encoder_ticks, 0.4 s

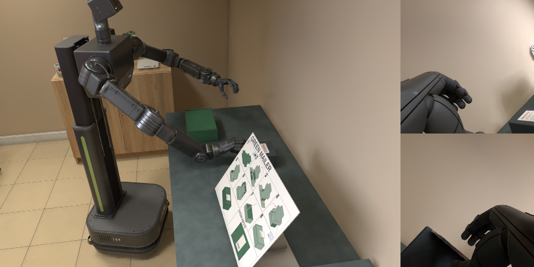R joints 61 23 -116 51 -63 -57 162, 702 -160 841, 86 19 -48, 47 10 88, 30, tips 12 18 105, 17 61 105, 3 61 105, -10 62 102, -23 63 92. L joints 47 49 -63 93 -33 0 118, 624 124 980, 44 -64 -63, -71 19 -68, 43, tips 13 -11 104, 17 -67 106, 3 -67 105, -10 -68 102, -23 -70 92. Torso joints 742. Base. Camera 682 -1346 1662, -13 84 -53, 99 13 -3
2744,2309,724,2627,1327,1395,3889,30,12,18,105,17,61,105,3,61,105,-10,62,102,-23,63,92,2588,2606,1333,3110,1673,2048,3389,43,13,-11,104,17,-67,106,3,-67,105,-10,-68,102,-23,-70,92,742,0,0,2048

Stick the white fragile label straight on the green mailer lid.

2743,2303,725,2614,1328,1400,3893,28,12,20,105,17,59,105,3,58,105,-10,59,102,-23,60,92,2587,2606,1334,3110,1673,2049,3389,43,13,-12,104,17,-67,106,3,-67,105,-10,-68,102,-23,-70,92,742,0,0,2048
